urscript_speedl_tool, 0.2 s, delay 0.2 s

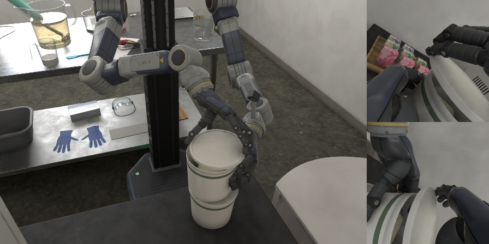R 81 492 540, -18 71 -68, 96 -4 -29, 96, tips 15 -26 115, 21 121 115, 4 118 117, -13 115 117, -28 111 98. L 96 559 550, -88 21 -43, -44 0 90, 96, tips 15 19 118, 21 -105 125, 4 -104 126, -13 -105 122, -28 -101 104. Camera 750, 0 61 79, 100 0 0

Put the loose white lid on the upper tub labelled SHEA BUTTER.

speedl(in_tool([0.008, -0.018, 0.011, 0.02, -0.05, -0.02]), a=5) # right
rq_move(0) # right
set_thumb([0.000, 0.000, 0.000]) # right
set_index([0.000, 0.000, 0.000]) # right
set_middle([0.000, 0.000, 0.000]) # right
set_ring([0.000, 0.000, 0.000]) # right
set_little([0.000, 0.000, 0.000]) # right
speedl(in_tool([0.000, 0.000, 0.000, 0.00, 0.00, 0.00]), a=5) # left
rq_move(8) # left
set_thumb([0.000, 0.000, 0.000]) # left
set_index([0.000, 0.000, 0.000]) # left
set_middle([0.000, 0.000, 0.000]) # left
set_ring([0.000, 0.000, 0.000]) # left
set_little([0.000, 0.000, 0.000]) # left
